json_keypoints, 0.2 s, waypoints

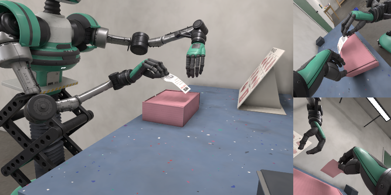R 553 47 948, 95 -8 -30, 29 -3 96, 0, tips 16 43 124, 22 53 125, 4 53 125, -12 48 120, -28 51 110. L 634 182 938, 1 0 -100, 0 100 0, 16, tips 15 -31 124, 21 -62 125, 4 -62 125, -13 -63 121, -27 -64 109. Base. Camera 802 -819 1089, -34 91 -25, 94 35 1
{"right": {"points": [439.2, 57.3, 983.9, 550.5, 47.4, 938.9, 556.3, 46.8, 958.0], "thumb": [16.2, 43.4, 124.0], "index": [22.5, 53.4, 125.0], "middle": [4.0, 53.4, 124.8], "ring": [-12.4, 48.1, 120.3], "little": [-27.8, 50.8, 109.7]}, "left": {"points": [632.6, 182.4, 1057.5, 633.7, 200.4, 937.5, 633.7, 164.5, 937.5], "thumb": [14.8, -31.2, 124.2], "index": [21.0, -62.0, 125.2], "middle": [3.9, -62.4, 125.4], "ring": [-12.7, -63.1, 121.4], "little": [-27.1, -64.5, 109.4]}, "base": [0.0, 0.0, 0.000]}

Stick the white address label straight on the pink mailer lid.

{"right": {"points": [440.3, 59.4, 970.5, 551.4, 48.0, 925.4, 557.3, 47.4, 944.8], "thumb": [17.4, 61.6, 116.0], "index": [20.4, 41.0, 119.3], "middle": [4.4, 46.7, 121.2], "ring": [-11.8, 48.6, 120.2], "little": [-27.9, 51.1, 109.7]}, "left": {"points": [632.7, 182.5, 1057.5, 633.7, 200.3, 937.5, 633.8, 164.7, 937.5], "thumb": [14.4, -31.4, 124.1], "index": [21.0, -62.2, 125.3], "middle": [3.9, -62.8, 125.2], "ring": [-12.7, -63.0, 121.4], "little": [-27.9, -65.1, 109.4]}, "base": [0.0, 0.2, 0.000]}
